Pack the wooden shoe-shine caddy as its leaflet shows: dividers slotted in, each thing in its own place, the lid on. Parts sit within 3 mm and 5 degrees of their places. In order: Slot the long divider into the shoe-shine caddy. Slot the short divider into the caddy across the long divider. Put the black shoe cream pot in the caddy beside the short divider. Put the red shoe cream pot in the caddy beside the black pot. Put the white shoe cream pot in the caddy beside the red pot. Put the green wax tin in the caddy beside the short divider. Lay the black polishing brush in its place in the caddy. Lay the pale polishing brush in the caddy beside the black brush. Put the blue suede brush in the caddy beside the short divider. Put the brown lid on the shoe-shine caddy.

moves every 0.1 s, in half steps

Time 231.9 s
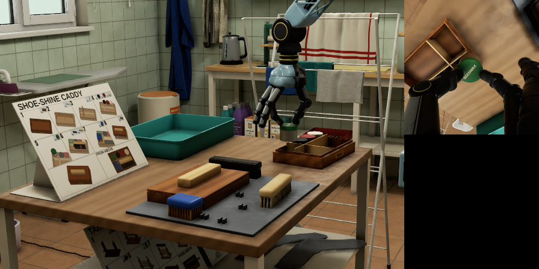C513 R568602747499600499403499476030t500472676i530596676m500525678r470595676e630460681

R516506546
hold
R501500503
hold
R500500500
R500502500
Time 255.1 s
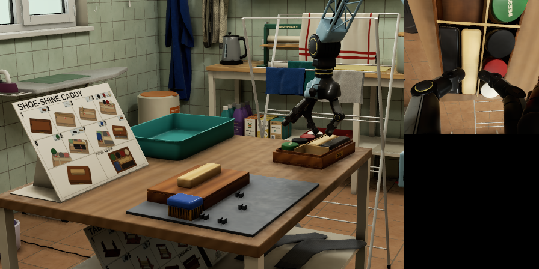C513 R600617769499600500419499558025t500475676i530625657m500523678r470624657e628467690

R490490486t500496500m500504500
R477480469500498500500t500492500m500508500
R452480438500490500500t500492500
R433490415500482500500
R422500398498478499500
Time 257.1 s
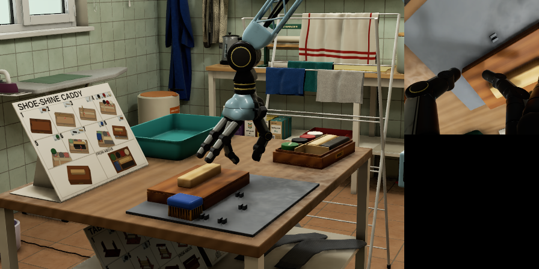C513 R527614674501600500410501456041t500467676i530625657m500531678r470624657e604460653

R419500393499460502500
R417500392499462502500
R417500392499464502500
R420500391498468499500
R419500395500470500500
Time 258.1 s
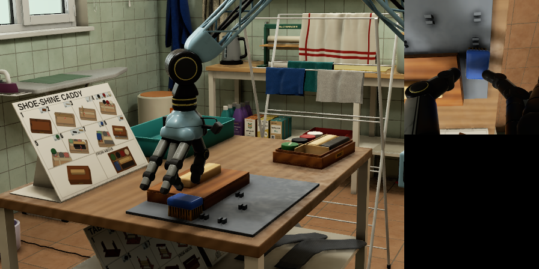C513 R489615623501600500442501418041t500467676i530625657m500531678r470624657e580474638

R482506474
hold
hold
hold
hold
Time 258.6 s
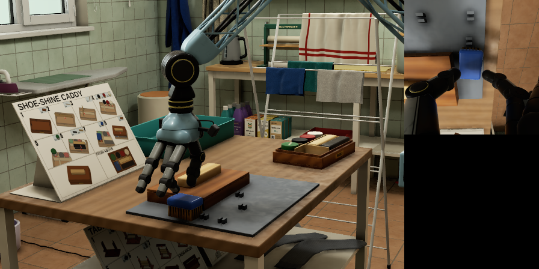C513 R487615621500600500443500418041t500467676i530625657m500531678r470624657e578475637

R501512498
R503524497
R503530497
R503524499
R500512500
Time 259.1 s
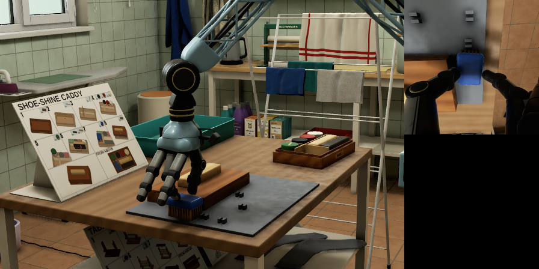C513 R488620620500600500443500418041t500467676i530625657m500531678r470624657e576477637

hold
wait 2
Rt500503500m500497500
Rt500506500m500494500
Rt500510500m500491500
R500502500t500503499i500499501m500496499
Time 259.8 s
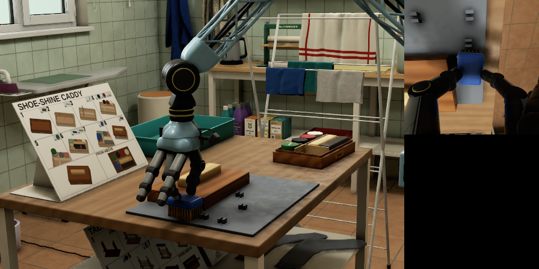C513 R488620621500600500443500418031t500472676i530625657m500526678r470624657e576477637

Rt500508498i500494505m500487496r500495505
Rt500513496i500493506m500479493r500493506
Rt500515495i500492506m500478492r500493506
Ri500492506r500492506
Ri500492506r500492506
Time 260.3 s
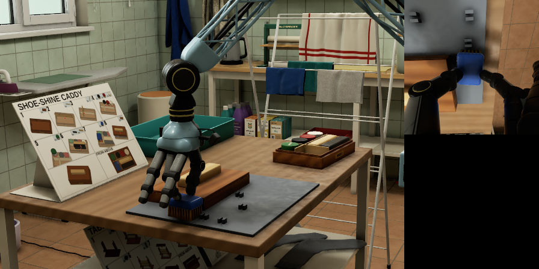C513 R488620620500600500443500418031t500472675i530614665m500525678r470615665e576477637

R502494501i500492505r500492506
R502476501i500492505r500492505
R502446501i500492505r500493504
R501416503i500492505r500495503
R519414524i500492505r500494503
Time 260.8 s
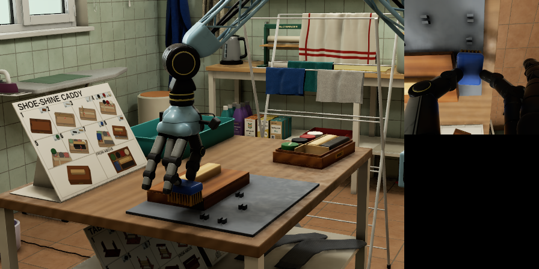C513 R488608621500600500443500418031t500472675i530602673m500525678r470605672e580473637

R549438560
R575468593
R584486604i500499500r500496502
R587496603501502498500r500495502
R587500603
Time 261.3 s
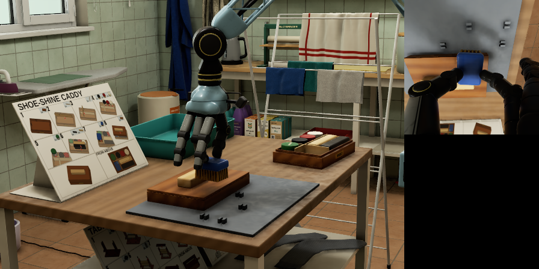C513 R507602644500600500442500418031t500472675i530598675m500525678r470597675e597462645

R588498605i500498501r500497501
R588498605
R586498605
R587500603
R587500603
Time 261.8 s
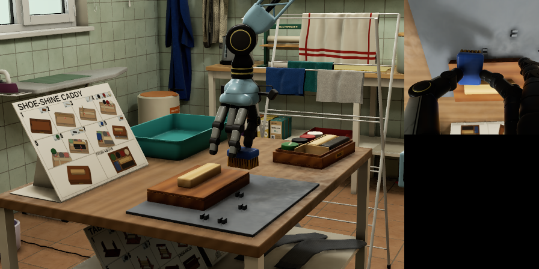C513 R529602670500600500442500418031t500472675i530596676m500525678r470595676e612455653

R588500604
R586498605500502500500
R586498605
R586500605
R587500603
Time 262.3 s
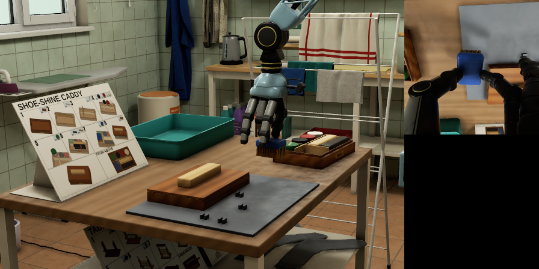C513 R551602697499600499442499419031t500472675i530596676m500525678r470595676e625452659

R587500603
R586498605
R586500605
R587500603501502498500
R585500600
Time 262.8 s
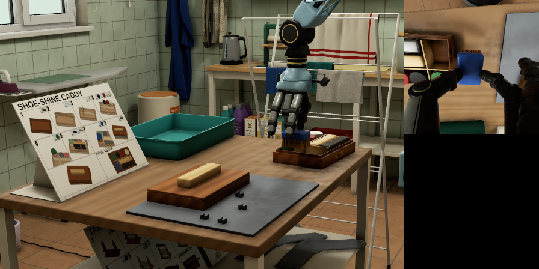C513 R573602723500600499441499419031t500472675i530596676m500525678r470595676e634452667

R582502599
R570506584
R552508563
R530508536
R514504514
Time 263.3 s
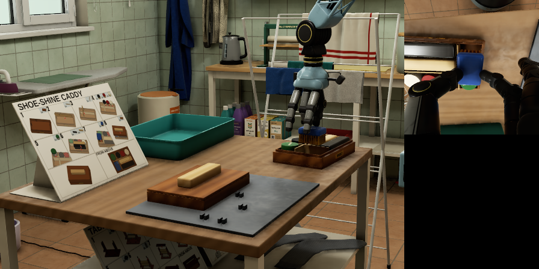C513 R586604739500600499441499419031t500472675i530596676m500525678r470595676e640454675

hold
R499498497503500499500
R498500499
hold
R500502500
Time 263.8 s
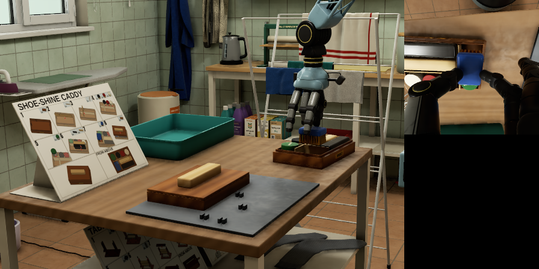C513 R586604740500600500441500419031t500472675i530596676m500525678r470595676e639454675

R501514498e490504503
R501528498e485510512
R501542498e484514522
R501548498e484518528
R501552498e483520530
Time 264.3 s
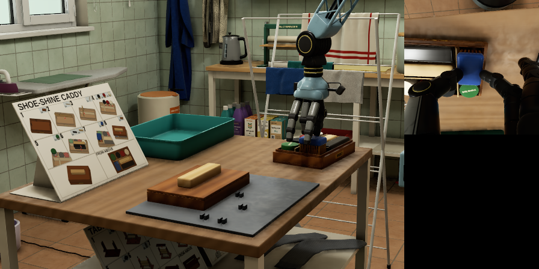C513 R586613739500600500441500419031t500472675i530596676m500525678r470595676e636457679

R500548500e484520528
R500538500e488518523
R500526500e490512516
R500514500e495506507
Re497502501
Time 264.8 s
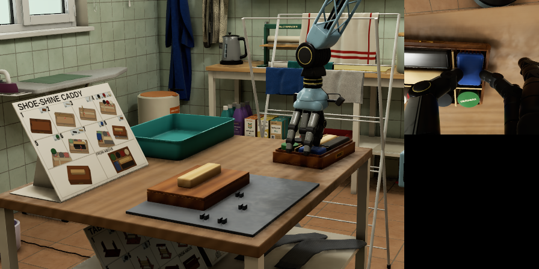C513 R586620739500600500441500419031t500472675i530596676m500525677r470595676e633461684

hold
hold
R500500500
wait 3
Ri500499500
R500502500500498500500t500511496i500505497m500483494r500505498
Rt500504499i500516491m500493498r500518490
Rt500497500i500524485m500503500r500522487
R500498500t500496501i500520486m500505501r500520486
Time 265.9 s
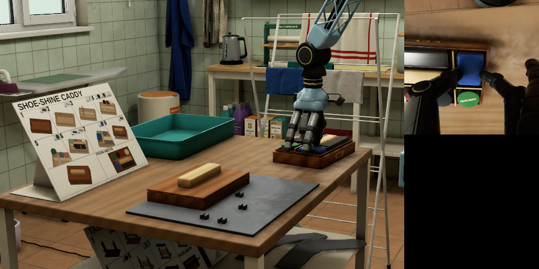C513 R586620739500600500442500419031t500471675i530610668m500525677r470610668e633461684

R500494500t500495501i500515489m500506501r500514489
R500486500r500509493
R500480500t500498500m500501500
R500484500t500500499
Rt500501500
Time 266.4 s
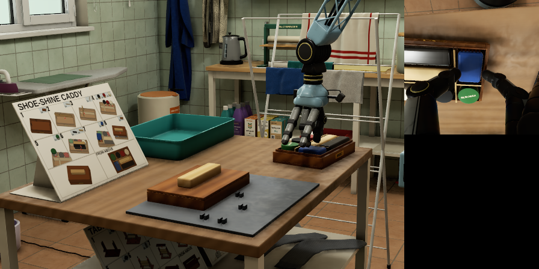C513 R586617739500600500442500419040t500467676i530625657m500530678r470625657e634459682

R500500500
hold
hold
R493480495t500496500m500503500
R482464485500502500500t500493500m500506500
R450462461500510500500t500492500m500508500
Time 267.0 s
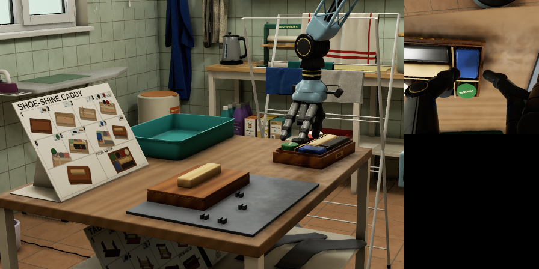C513 R584612737500600500441500419047t500464676i530625657m500534678r470625657e635458680

R423476436499522502500
R400490424499534502500
R397494419500542500500
R396500416498550499500
R396500416497556501500
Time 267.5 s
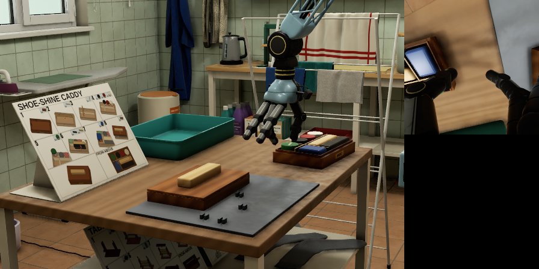C513 R559610718500600500417500445056t500460676i530625657m500539678r470625657e623457670

R396500416499560504500
R395498418499562504500
R397500419499562502500
R401502420499562502500
R399500420501562503500
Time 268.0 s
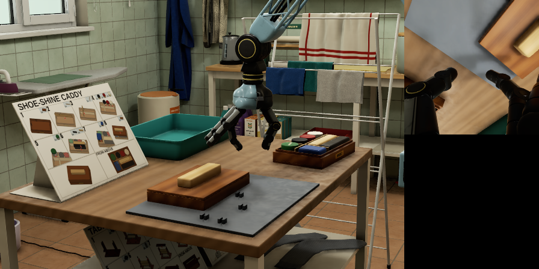C513 R536610699499600500400499491056t500460676i530625657m500539678r470625657e608459658

R397498419501562503500
R396500416499558502500
R396500416499552504500
R399502420501546503500
R404502423501538503500
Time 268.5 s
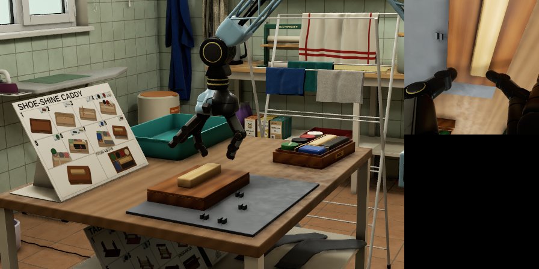C513 R507611676498600502410497543056t500460676i530625657m500539678r470625657e592465644

R423506441501526503500
R448508460499514502500
R475506481
hold
hold
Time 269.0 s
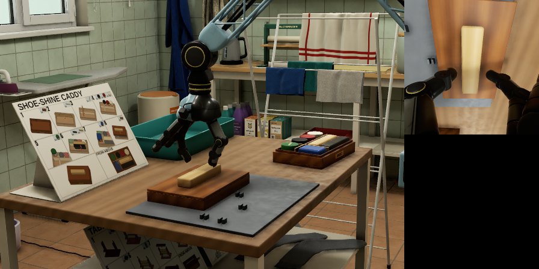C513 R498612669498600502414497551056t500460676i530625657m500539678r470625657e585470639

hold
hold
R498514499
R499528497
R499538497
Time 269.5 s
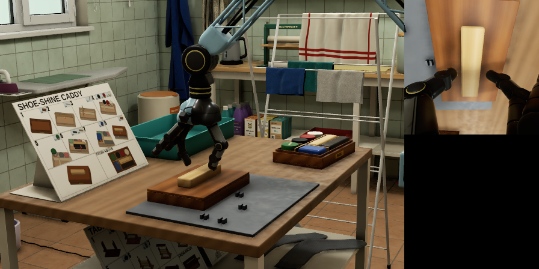C513 R497616668497600502414497551056t500460676i530625657m500539678r470625657e583471639

R501538498
R500532500
R500526500
R500514500
hold
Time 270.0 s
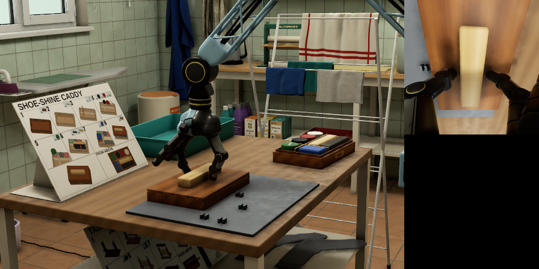C513 R497622668497600502414497551056t500460676i530625657m500539678r470625657e580474640

hold
R500498500500498500500
hold
hold
R500502500t500504500m500496500
Rt500508500m500493500
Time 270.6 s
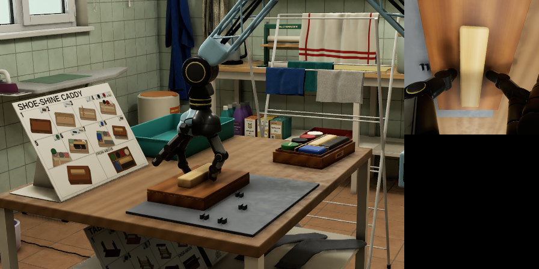C513 R497622668497600502413497550053t500461676i530625657m500537678r470625657e580474640

R500502500t500511500m500490500
R500502500t500506500m500495500
Rt500501500m500495500
Rt500507498i500499501m500490497
Rt500519494i500496504m500473490r500496503
Rt500530488i500493506m500458481r500493506
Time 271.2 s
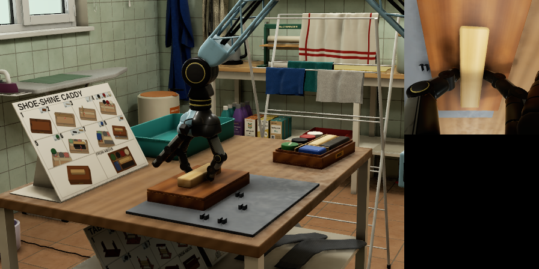C513 R497622668497600502413497550038t500468676i530622659m500529678r470622659e580474640

Rt500532487i500491508m500455478r500493506
Rt500532487i500491507m500455478r500492506
Ri500493505r500492506
R499488502i500494504r500492506
R499470502i500495503r500492505
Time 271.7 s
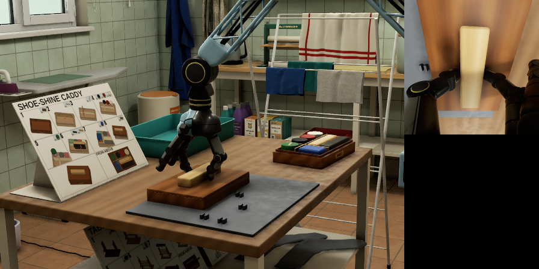C513 R497622668497600502413497550037t500469675i530610669m500529678r470611668e580474640

R506442506i500494503r500493505
R517416517i500494503
R541414540i500493504r500496502e558452499
R569438569500502500500i500493504r500501499
R591470590
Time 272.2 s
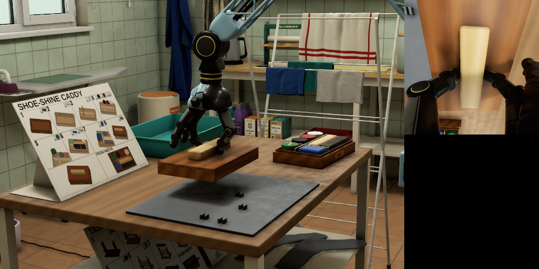C513 R507605678497600502414496550037t500469675i530600674m500529678r470605672e591465640

R599490599500504500500r500498501
R601496599
R599498597
R599496599500504500500i500499500r500497501
R601498597
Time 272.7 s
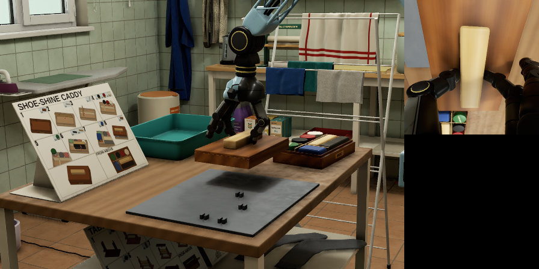C513 R532605703496600502415496553037t500469675i530597676m500529678r470601674e604459651

R599496597501504498500i500498500r500497501
R599496597501504498500i500498501r500496502
R599498599501504498500r500495502
R599498599500504500500
R599496599500504500500
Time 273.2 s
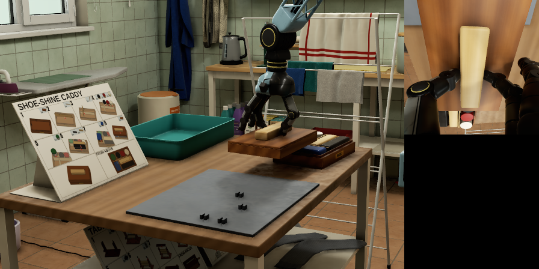C513 R557605728496600502417496555037t500469675i530595676m500529678r470595676e614457661

R599496597500504500500
R599498597501504498500
R599498597501504498500
R597498596
R596498594500504500500
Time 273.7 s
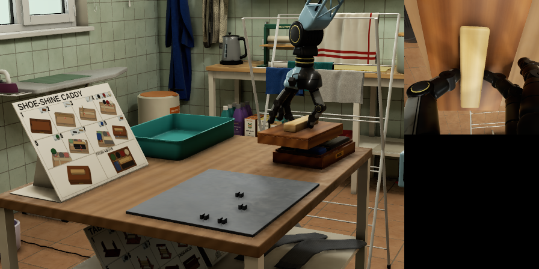C513 R579605750497600502418496557037t500469675i530595676m500529678r470595676e623458673

R582502580
R560506559
R534506535
hold
R504498501
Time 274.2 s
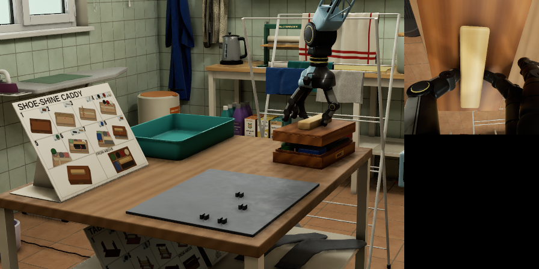C513 R593607764496600501419496559037t500469675i530595676m500529678r470595676e627461681

hold
hold
R501504498
R501512496503500499500
R501526496
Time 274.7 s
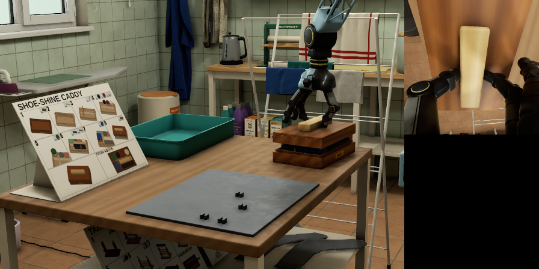C513 R593609763497600502419496558037t500469675i530595676m500529678r470595676e626461681

R501532498
R502530501
R500522500
R501514498
R501512498
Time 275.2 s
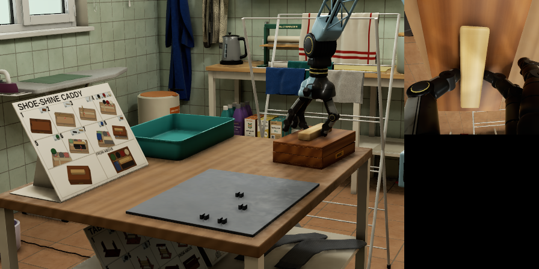C513 R593615763497600503419496558037t500469675i530595676m500529678r470595676e624464685

hold
R500502500
hold
hold
R500498500
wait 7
R500502500t500522493m500466487
R500504500t500507498m500489497
Rt500499500m500500501
R500502500m500501500
R500490500
R501470498t500499500m500500499
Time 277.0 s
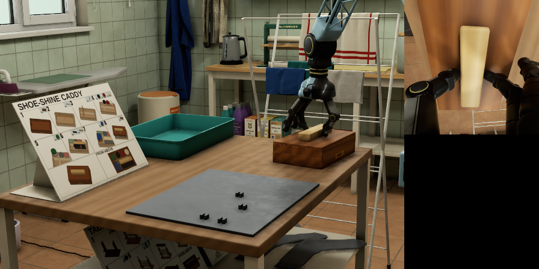C513 R593615763497600503419496558042t500467676i530595676m500532678r470595676e624464685

R501444496t500497500m500502500
R505428493t500492500i500511494m500506500r500511494
R512424477t500490500i500517491m500510500r500517491
R522428461i500517490m500508500r500517490
R530434445t500495500i500516489r500515490
